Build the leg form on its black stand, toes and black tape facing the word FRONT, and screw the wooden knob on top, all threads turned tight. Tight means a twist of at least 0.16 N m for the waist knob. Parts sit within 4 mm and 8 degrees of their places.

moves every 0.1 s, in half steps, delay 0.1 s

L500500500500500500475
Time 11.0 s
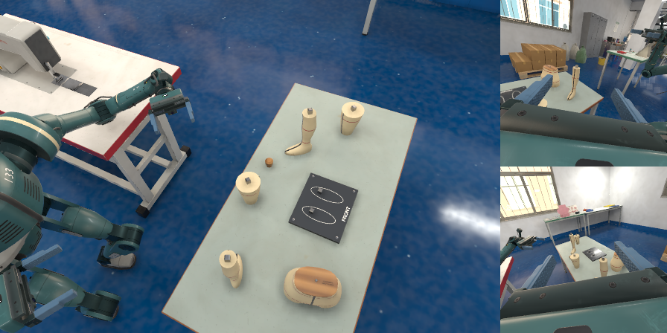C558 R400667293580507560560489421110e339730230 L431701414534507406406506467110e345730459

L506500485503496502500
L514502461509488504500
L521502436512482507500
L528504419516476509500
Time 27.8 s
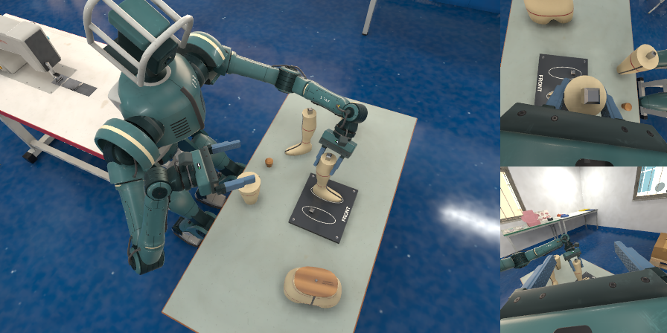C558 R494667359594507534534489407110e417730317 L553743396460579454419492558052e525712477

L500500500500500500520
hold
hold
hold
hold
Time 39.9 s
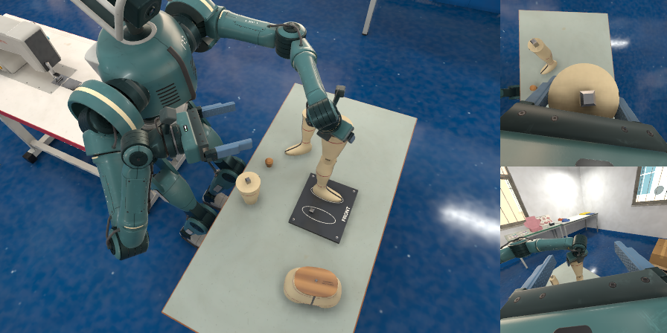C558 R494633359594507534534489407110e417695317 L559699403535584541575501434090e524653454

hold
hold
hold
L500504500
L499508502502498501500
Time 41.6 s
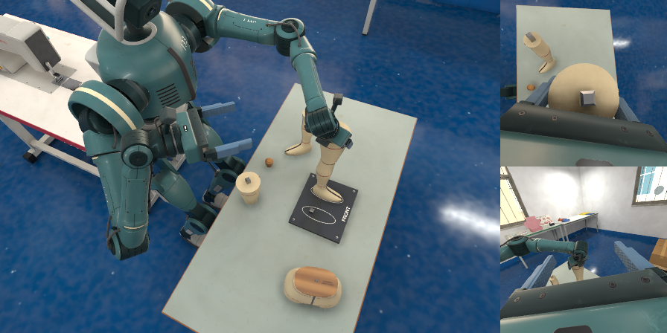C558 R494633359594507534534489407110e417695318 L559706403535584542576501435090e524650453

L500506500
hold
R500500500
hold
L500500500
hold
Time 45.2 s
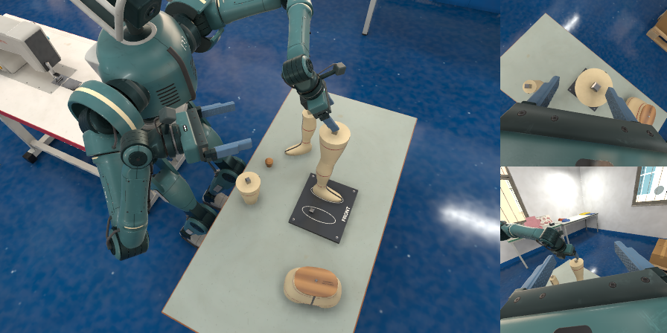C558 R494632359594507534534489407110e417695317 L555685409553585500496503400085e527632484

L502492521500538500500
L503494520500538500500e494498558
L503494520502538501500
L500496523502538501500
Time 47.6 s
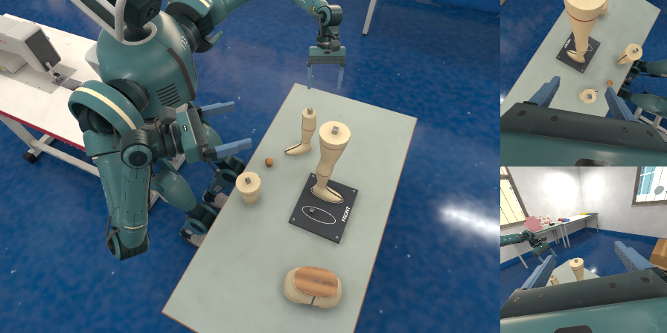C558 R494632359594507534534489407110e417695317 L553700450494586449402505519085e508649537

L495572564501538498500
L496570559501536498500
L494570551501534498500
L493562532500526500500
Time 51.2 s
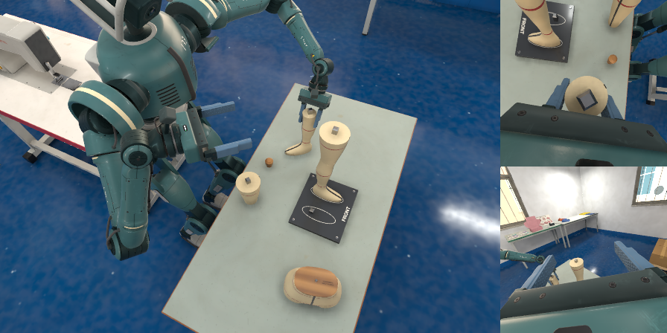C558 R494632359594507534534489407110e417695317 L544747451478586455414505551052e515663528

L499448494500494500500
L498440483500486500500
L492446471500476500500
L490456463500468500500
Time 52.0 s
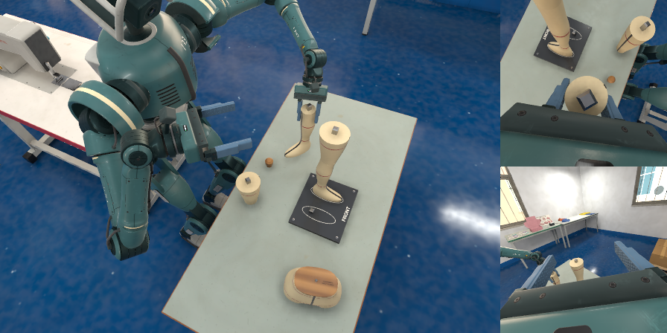C558 R494633359594507534534489407110e417695317 L541730440495586450402506519052e514655530

L487478458499460502500
L488480459499462502500
L488484459500462503500
L487484460500460500500
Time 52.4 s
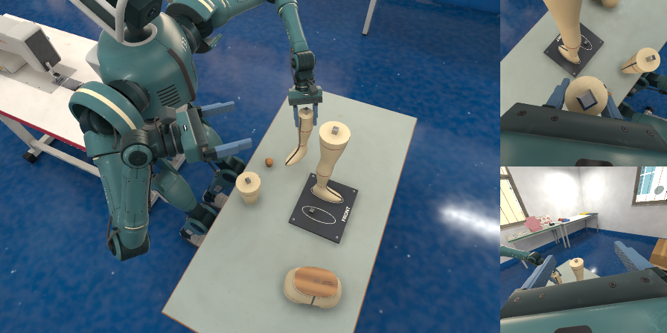C558 R494632359594507534534489407110e417695317 L539726431509587451401505490052e517653526

L487484460500460500500
L487484460499460502500
L489486462499462502500
L487486460500462500500
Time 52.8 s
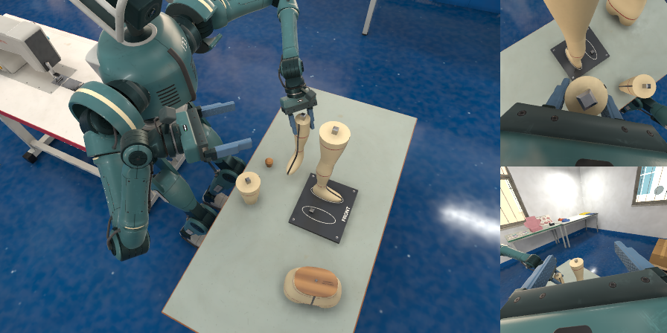C558 R494632359594507534534489407110e417695317 L536723423523587456407505462052e521654518

L487488460500460500500
L489488462499460502500
L489488462499460502500
L490488463500462500500
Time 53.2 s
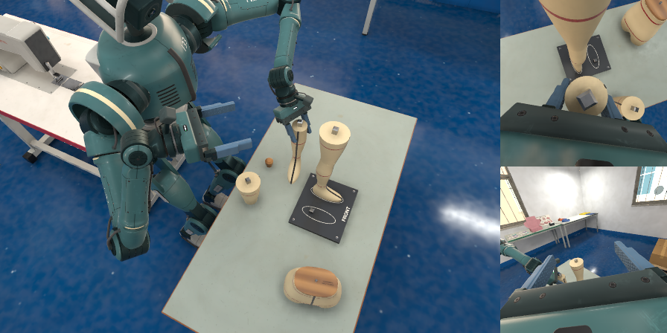C558 R494632359594507534534489407110e417695317 L534721414535587464422505438052e527656505

L489490462500462500500
L490490463500460500500e513498422
L492490464500462500500
L495492464500462500500
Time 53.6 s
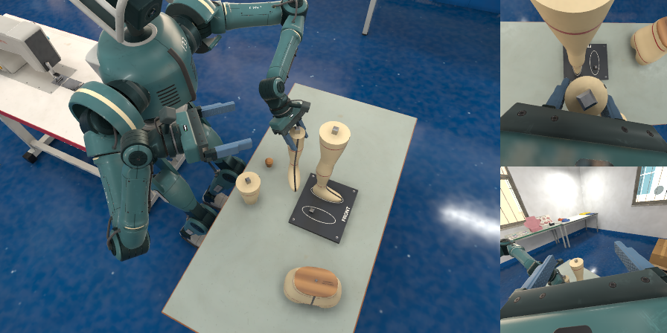C558 R494632359594507534534489407110e417695317 L532718406544587476443506418052e529657489

L495494464500462500500
L496494462500460500500
L498494463500462500500
L501496466500462500500
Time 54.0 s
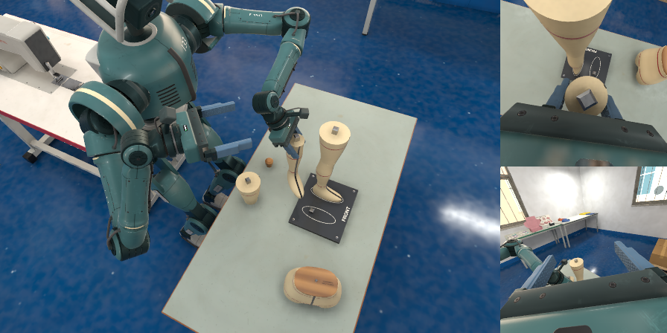C558 R494632359594507534534489407110e417695317 L531717398549587489468506405052e529659473

L504498465498462499500
L508502466498462499500
L515506466500462500500
L525512466499462502500
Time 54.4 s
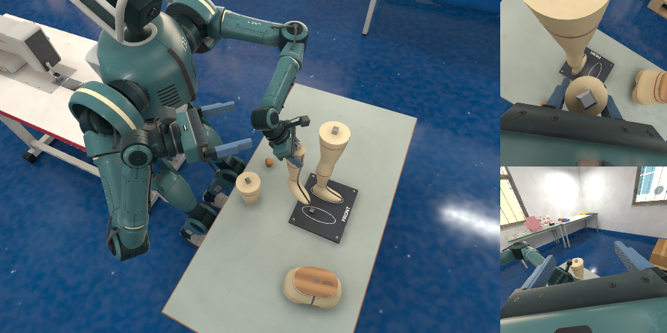C558 R494632359594507534534489407110e417695317 L533717391550586503496506400052e526661459

L537520468497462500500
L548528469498462499500
L557538470500464500500
L554548475500468500500
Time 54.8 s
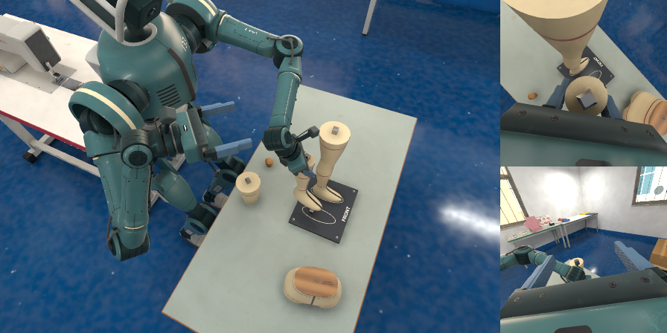C558 R494632359594507534534489407110e417695317 L541722384547587517525506403052e520665448

L546554479498474499500
L527550488500486497500
L512542494
L503526500500500500500
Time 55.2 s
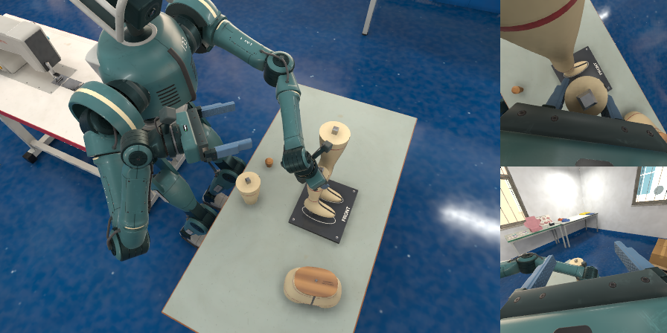C558 R494632359594507534534489407110e417695317 L549733381544586525540506409052e514670440

hold
hold
hold
L500500500
L498506499
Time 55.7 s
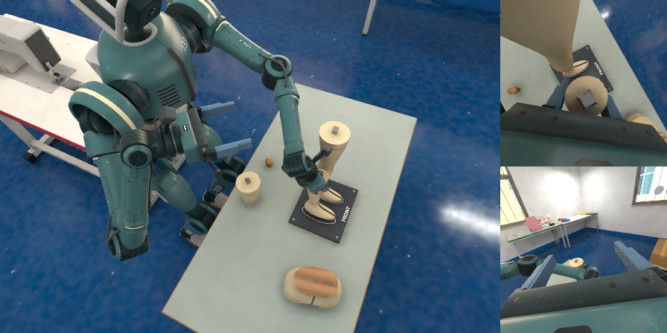C558 R494632359594507534534489407110e417695317 L549735381544587525540506409052e514671440

L498510499
L498510499
L500510500
L500510500
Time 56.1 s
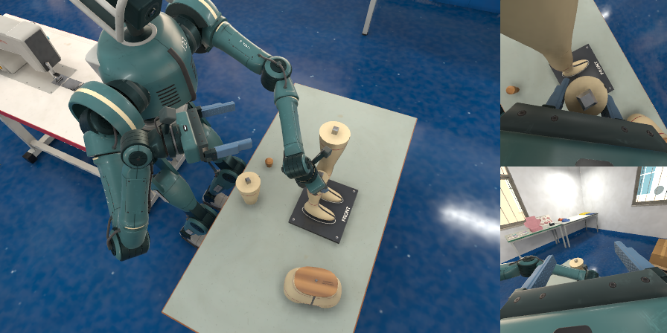C558 R494632359594507534534489407110e417695317 L549737380544587525540506409052e513672439

L500510500501500498500
L498510499
L500510500
L500510500
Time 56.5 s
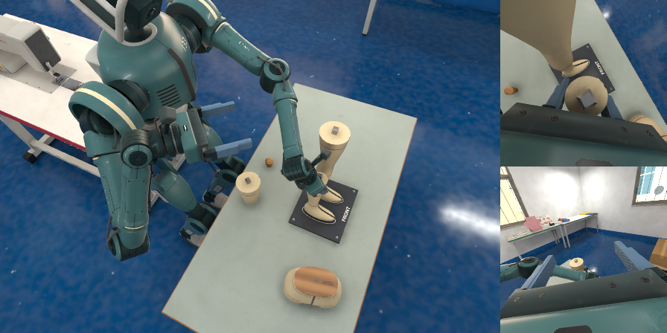C558 R494632359594507534534489407110e417695317 L549740381544586525540506409052e512673438

L500510500
L500510500
L500510500
L500510500
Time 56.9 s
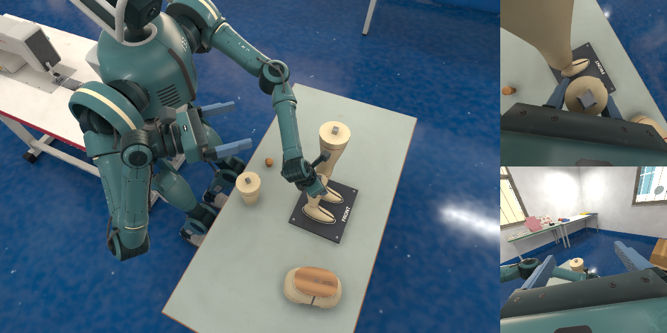C558 R494632359594507534534489407110e417695317 L549742381544586525540506409052e511675438

L500508500
L500506500
hold
hold
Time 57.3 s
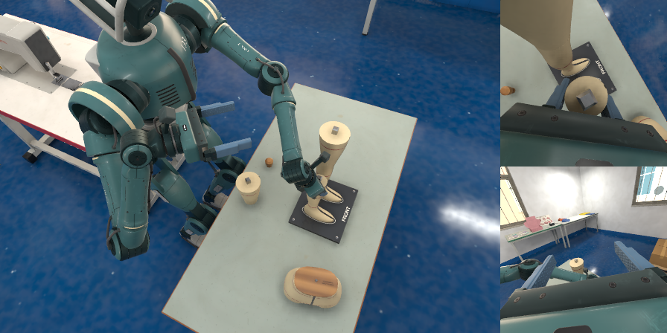C558 R494632359594507534534489407110e417695317 L549743381544586525540506409052e511675438

L500500500
hold
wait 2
L500500500500500500520
hold
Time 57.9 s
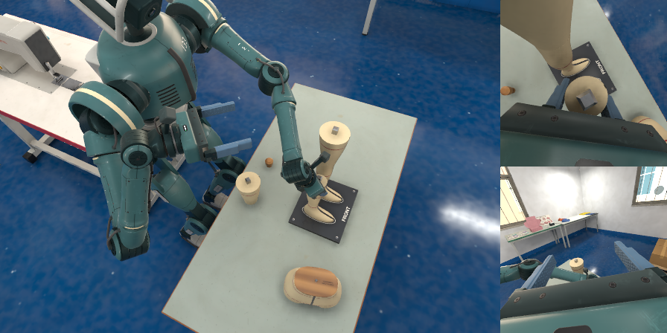C558 R494632359594507534534489407110e417695317 L549743381544586525540506409052e511675438

hold
hold
L497496498
L486478492
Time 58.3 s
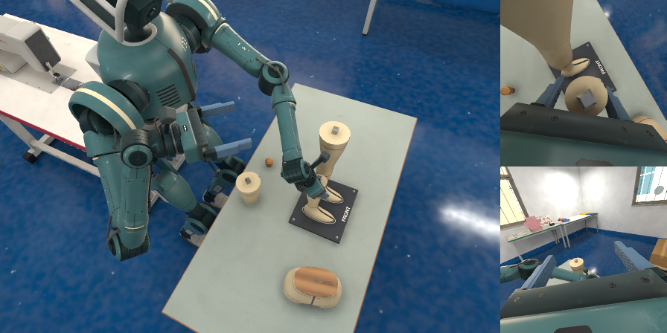C558 R494632359594507534534489407110e417695317 L549743381544586525540506409072e511675438

L474454485
L466438485
R500506500499498502500 L460434490
R506532499498492506500 L458448506500500500500
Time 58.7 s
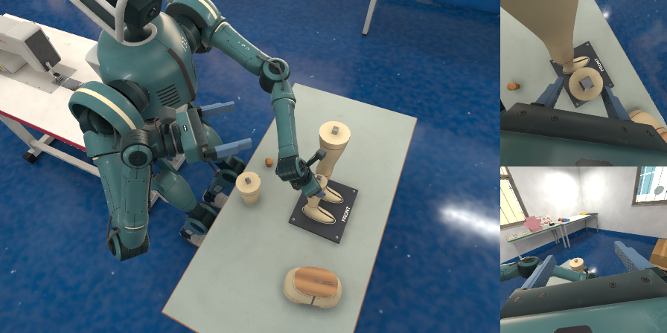C558 R494633359594507534534489407110e417695317 L543733378544586525540506409072e513669438

R510560497496486512500 L457470528
R511586498494480518500 L455494554500500500500
R510600500493476522500 L452514574500500497500
R510606500490474523500 L455532586
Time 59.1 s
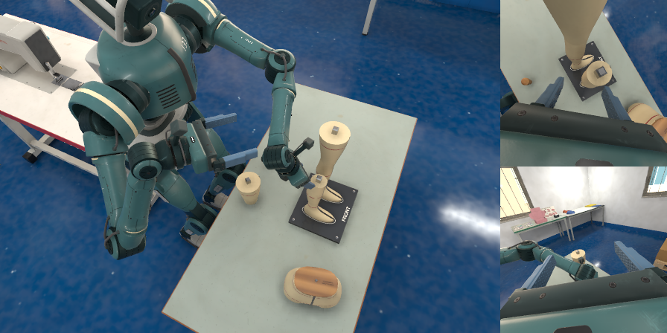C558 R496647359588517544546490412110e410702320 L534728385545586524540505408072e519669448

R509608502488474523500e476520515 L459544592
R506608505488474523500 L464550595501498498500
R502608507488472523500 L465556596
R501606508486472522500 L470556593501500498500
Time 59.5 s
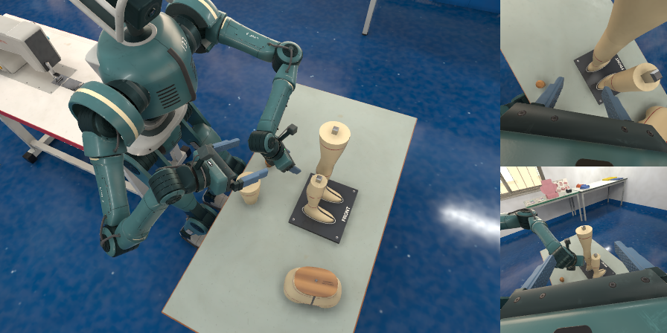C558 R497669360574535558564492423110e405705323 L525737405547585524540504408072e524675463

R497602510484474521500 L474556591501500498500
R495602514483474520500 L478558593500500497500
R491600516481474518500e504506505 L482556594
R487598520481474518500e507508508 L486556595501500498500
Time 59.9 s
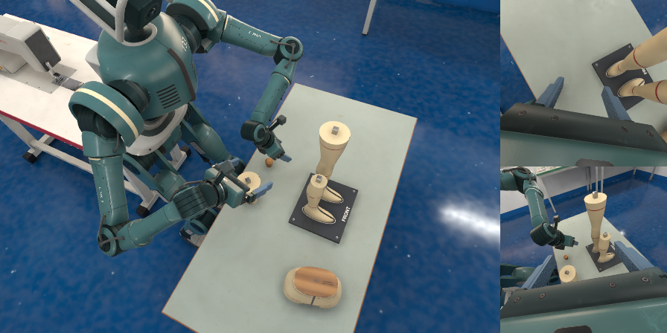C558 R496692362555552566579494439110e404706324 L519749424548584523540503408072e524681478

R484596525481474518500 L489556594501500498500
R479594532480474517500 L494558595500500497500
R476590535479474514500 L499556594e490506570
R473590540478474513500 L505556594500500497500e488502569
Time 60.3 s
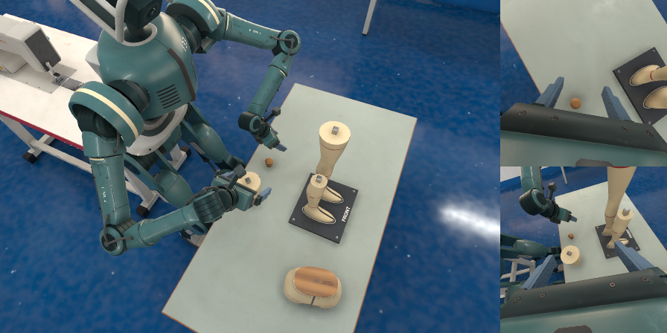C558 R492712368535567566590497456110e406707325 L517761444550584523540502408072e522684494

R473594542478474513500 L508556593500500497500e485502566
R474596545479474512500 L509550584500500497500
R478592543480478510500 L512542571500500497500
R483582540484482508500 L511532556
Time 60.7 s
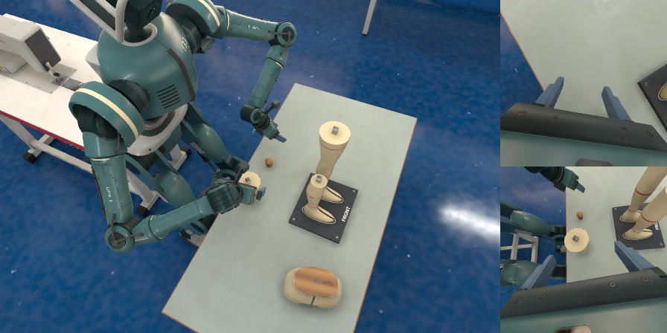C558 R487732377517579560597499474110e408710328 L519772463551583523540500408072e519684507

R491570536489488504500 L508522539501500498500
R497552530494494501500 L504512521
R500538523497498500500e502516521
R502518511
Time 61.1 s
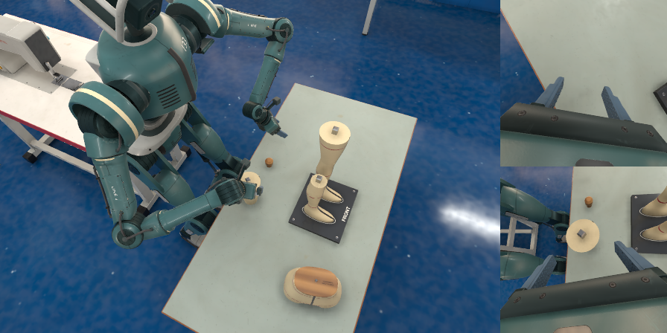C558 R485745385510583555598500482110e409714333 L520776470552582523540501408072e518684510

hold
hold
R500504503
R502524514
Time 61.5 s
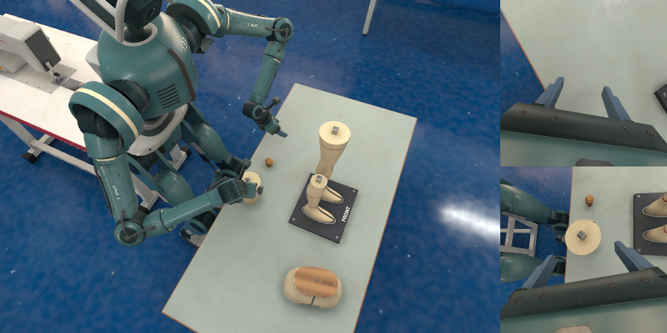C558 R485747386510583555598500482110e409714333 L520776470552582523540501408072e518684510

R506546529
R508566543498500499500
R510574547
R508570546
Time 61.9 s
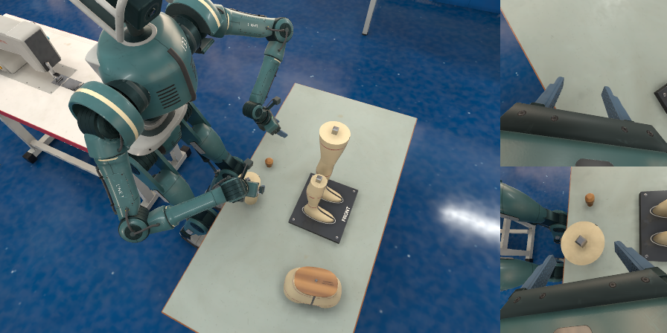C558 R486760394510583554598500482110e410718339 L520776470552582523540501408072e518684510

R507558538
R505542526
R504530518
R503514510
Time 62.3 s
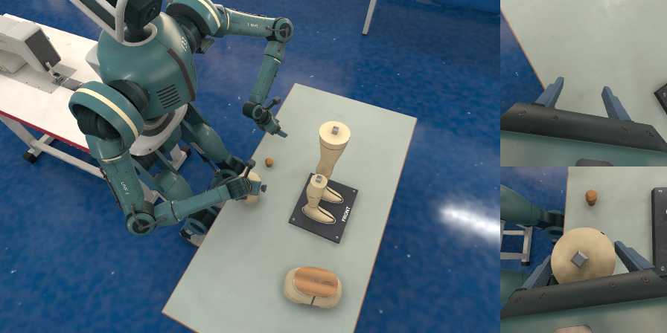C558 R487769400510583554598500482110e411721344 L520776470552582523540501408072e518684510

hold
R500500500
R500500500500500500460e498502506
R500500500499500502460e498502506
R500500500500500500460
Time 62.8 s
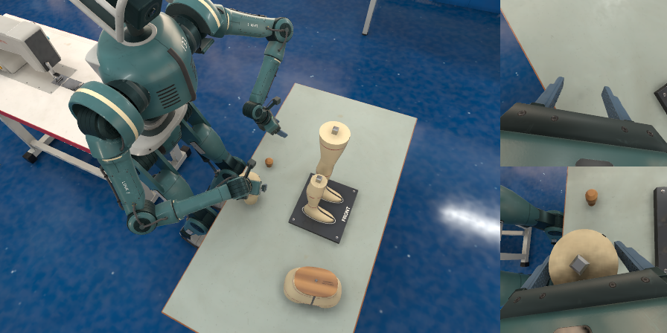C558 R487770400510584554598500482105e411721346 L520776470552582523540501408072e518684510

R500500500500500500460
R500500500500500500460
R500500500500500500490
R500500500500500500490
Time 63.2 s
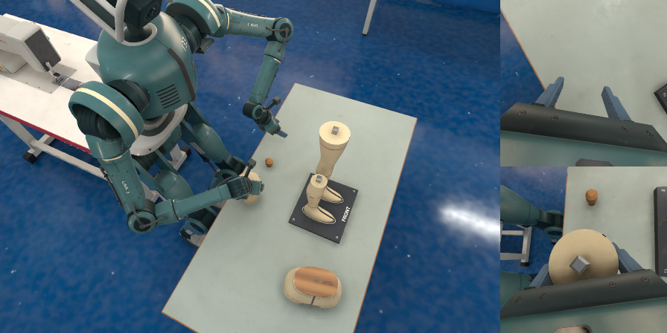C558 R487770400511584554598499482089e411721345 L520776470552582523540501408072e518684510

R500500500500500500490
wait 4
R501474498
R505444496500502500500
R516420489500508500500
R527408480500512500500
